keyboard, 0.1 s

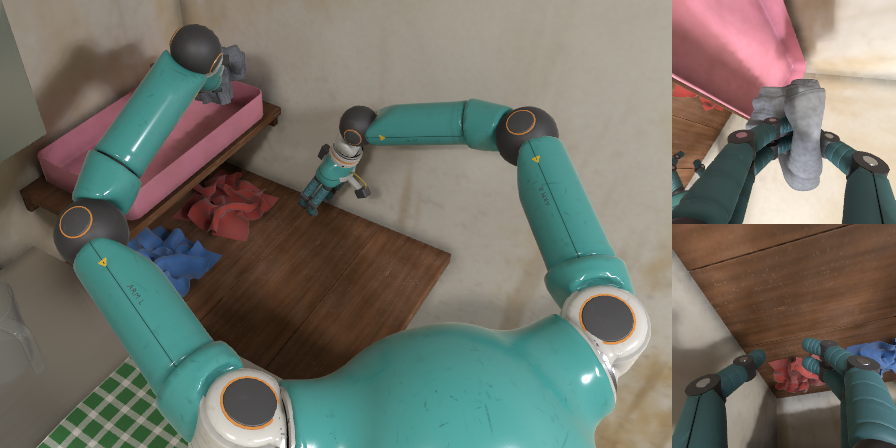R -18 906 1040, -30 93 21, -65 -4 -76, 40, tips 0 -29 146, 12 28 147, -12 28 147. L -215 625 1058, -9 62 78, -11 -79 61, 10, tips 0 33 145, 12 6 144, -12 5 143. Base. Camera 1848, 1 68 73, 100 -2 0

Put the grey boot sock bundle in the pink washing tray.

L> a8 f9 w19 i2 x10
